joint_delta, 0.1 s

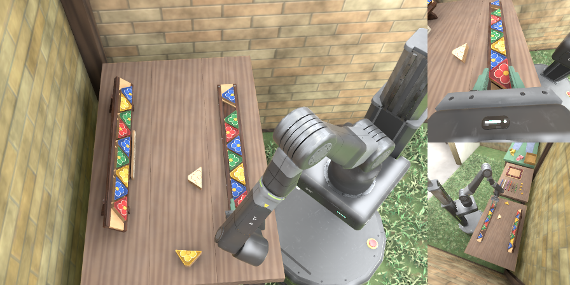R joints 12 52 90 133 -80 148, 383 -190 59, -57 -61 -54, -73 68 0, 43. Torso joints 420. Base. Camera 845 130 1264, -39 -37 -84, -68 73 0

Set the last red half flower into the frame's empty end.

R501510500498507507490 B500500500
